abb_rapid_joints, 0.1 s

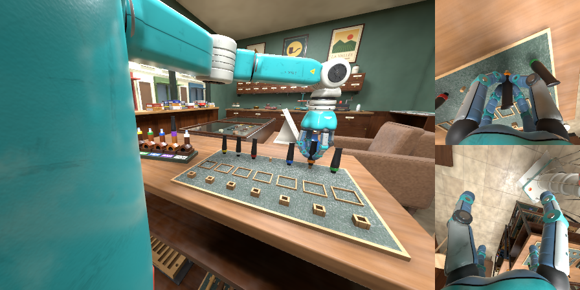R joints 89 83 -53 121 118 -105 -26, 342 -299 1128, 0 0 -100, 0 100 0, 126, tips 0 -73 123, 72 0 123, 0 72 123, -72 0 123. L joints 82 48 -76 66 -87 84 -3, 583 277 916, 0 -1 -100, 80 -60 1, 14, tips 0 13 122, 13 0 123, 0 -15 122, -14 0 123. Torso joints 426. Base. Head 58 16. Camera 126 80 1065, 50 82 -28, 85 -53 0
T_ROB_R: MoveAbsJ [89.5,83.3,-52.6,121.3,118.3,-104.7,-26.1], vmax, fine, tool0;
T_ROB_R: g_MoveTo 126.1;
T_ROB_R: Set_thumb [0.0,-72.6,123.2];
T_ROB_R: Set_index [72.4,0.0,123.3];
T_ROB_R: Set_middle [0.0,72.4,123.3];
T_ROB_R: Set_ring [-72.4,0.0,123.3];
T_ROB_L: MoveAbsJ [81.6,47.9,-76.4,66.1,-86.8,83.8,-2.6], vmax, fine, tool0;
T_ROB_L: g_MoveTo 14.2;
T_ROB_L: Set_thumb [0.0,12.6,122.3];
T_ROB_L: Set_index [12.6,0.0,122.6];
T_ROB_L: Set_middle [0.0,-14.9,122.5];
T_ROB_L: Set_ring [-14.2,0.0,122.7];
Set_torso [425.8];
Set_base [0.0,0.0,0.0];
Set_head [58.3,16.5];

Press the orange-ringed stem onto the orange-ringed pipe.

T_ROB_R: MoveAbsJ [89.3,83.4,-52.7,121.5,118.2,-104.6,-26.0], vmax, fine, tool0;
T_ROB_L: MoveAbsJ [85.3,49.8,-77.1,67.0,-84.1,86.4,-2.4], vmax, fine, tool0;
T_ROB_L: g_MoveTo 0.0;
T_ROB_L: Set_thumb [0.0,3.8,117.5];
T_ROB_L: Set_index [-1.2,0.0,114.7];
T_ROB_L: Set_middle [0.0,-1.1,115.3];
T_ROB_L: Set_ring [0.6,0.0,114.8];
Set_torso [427.3];
Set_base [0.0,0.1,0.0];
